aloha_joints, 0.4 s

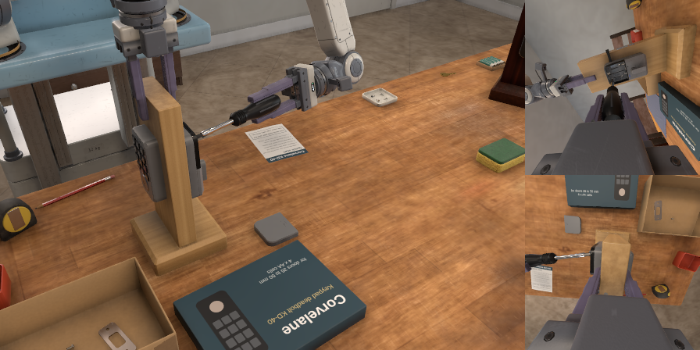R joints -24 30 88 0 62 25, 711 8 285, 1 0 -100, 0 -100 0, 35. L joints 34 63 97 68 97 97, 696 195 223, 20 -98 -1, 20 5 -98, 29. Torso joints 727. Camera 1364 -194 649, -69 41 -60, 52 86 -1
[0.595, 1.093, 1.690, 1.195, 1.695, 1.693, 0.36, -0.422, 0.527, 1.529, -0.004, 1.077, 0.429, 0.44, 0.727]

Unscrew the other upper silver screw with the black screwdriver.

[0.589, 1.093, 1.695, 1.212, 1.709, 2.842, 0.24, -0.428, 0.534, 1.542, -0.002, 1.066, 0.427, 0.31, 0.726]
